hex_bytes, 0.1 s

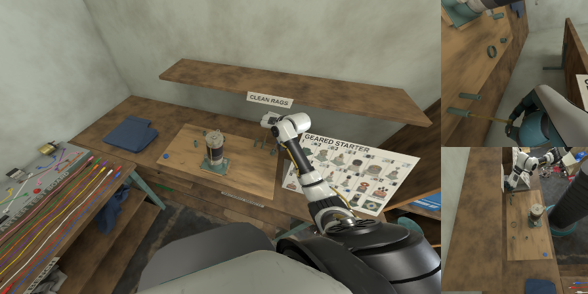R 251 522 573, 32 74 59, -88 1 48, 0, tips 15 35 124, 16 56 125, 6 44 69, -10 40 60, -21 40 54. Base. Head -15 50. Camera 724, 0 77 64, 100 0 0

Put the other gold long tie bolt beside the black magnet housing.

79684272E7CE8017CCFFF80080080080080080080080080080180C7FC800800800800800800800800
